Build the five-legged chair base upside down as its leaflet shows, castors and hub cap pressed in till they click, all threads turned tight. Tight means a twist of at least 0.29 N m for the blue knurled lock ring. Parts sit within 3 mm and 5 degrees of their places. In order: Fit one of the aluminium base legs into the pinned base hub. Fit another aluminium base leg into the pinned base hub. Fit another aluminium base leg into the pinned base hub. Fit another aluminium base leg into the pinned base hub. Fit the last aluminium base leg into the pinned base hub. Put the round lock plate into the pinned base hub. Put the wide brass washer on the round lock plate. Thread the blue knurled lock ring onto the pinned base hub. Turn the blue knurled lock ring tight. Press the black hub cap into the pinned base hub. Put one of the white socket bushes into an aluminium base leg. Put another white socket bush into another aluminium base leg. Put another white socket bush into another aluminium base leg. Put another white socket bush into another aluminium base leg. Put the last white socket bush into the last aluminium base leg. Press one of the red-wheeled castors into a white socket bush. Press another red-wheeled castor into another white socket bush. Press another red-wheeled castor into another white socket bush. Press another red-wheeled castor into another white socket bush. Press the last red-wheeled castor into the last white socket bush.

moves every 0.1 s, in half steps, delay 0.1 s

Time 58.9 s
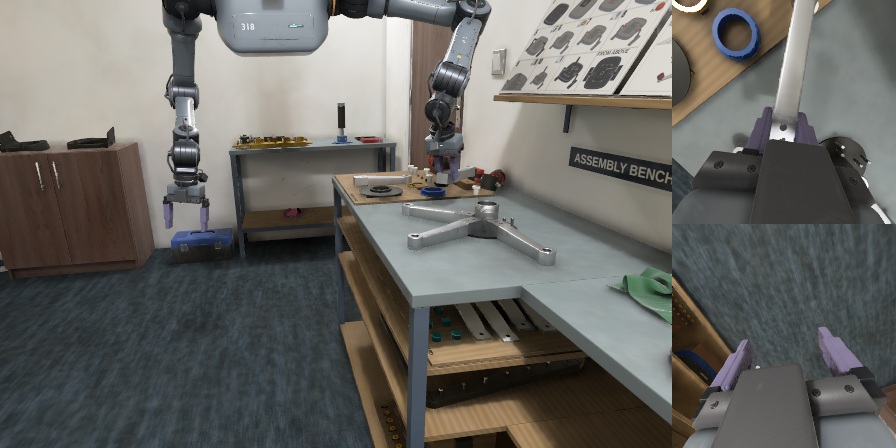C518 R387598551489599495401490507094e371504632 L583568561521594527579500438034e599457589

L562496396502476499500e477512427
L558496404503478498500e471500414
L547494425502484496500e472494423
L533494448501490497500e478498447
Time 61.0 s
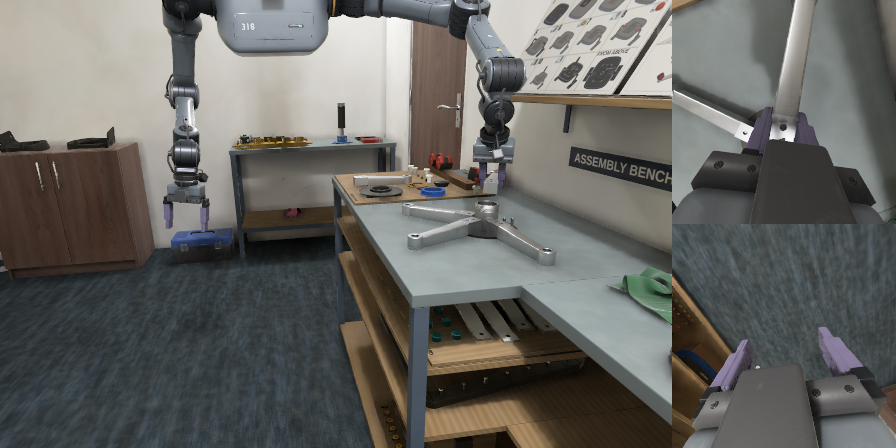C518 R387598551489599495401490507094e371504632 L602569531515593533591501459034e590460565

L499550498
L502538499
L500524500
L500518500
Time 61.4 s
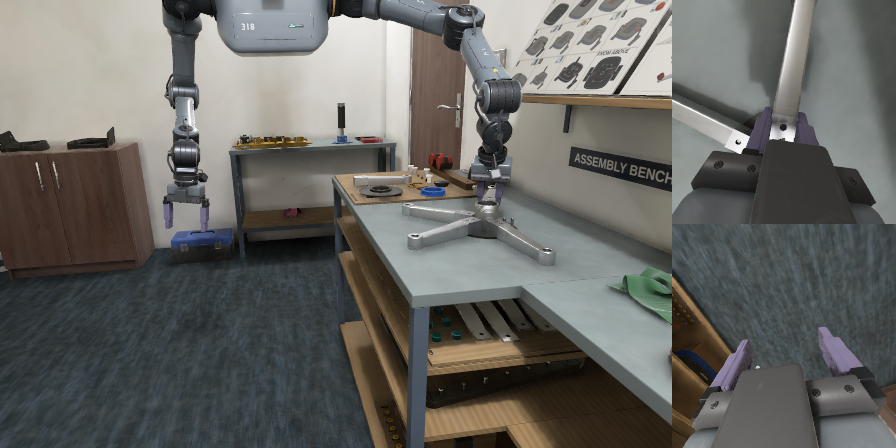C518 R387598551489599495401490507094e371504632 L601580531514593533591501459034e586467562

L501520502
L500528500
L502528499
L500516500
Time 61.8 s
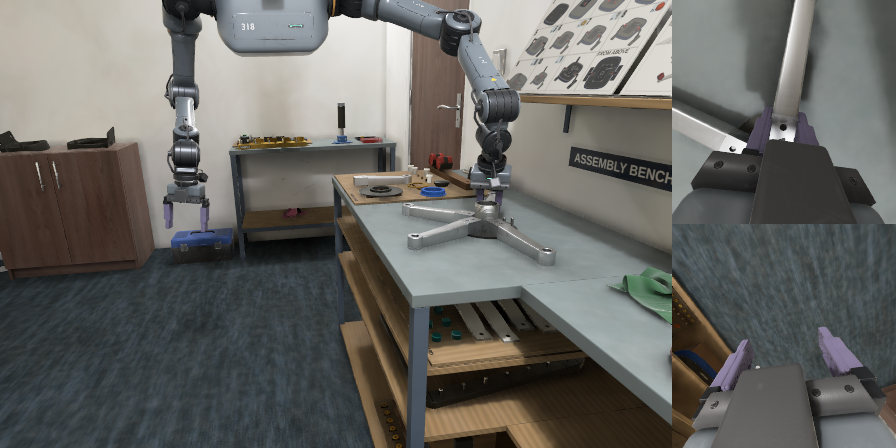C518 R387598551489599495401490507094e371504632 L601586531514593533591501459034e583470560

hold
hold
hold
L502500499498500501511
hold
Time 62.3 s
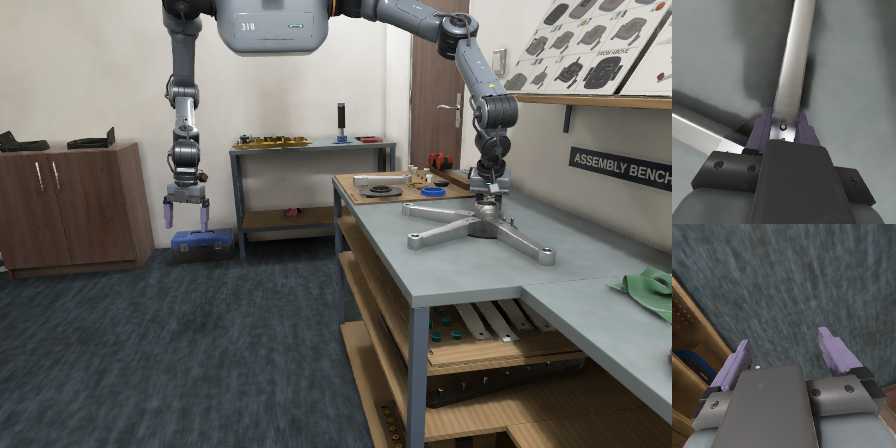C518 R387598551489599495401490507094e371504632 L601588531514593534591500459034e581472559

hold
hold
hold
hold
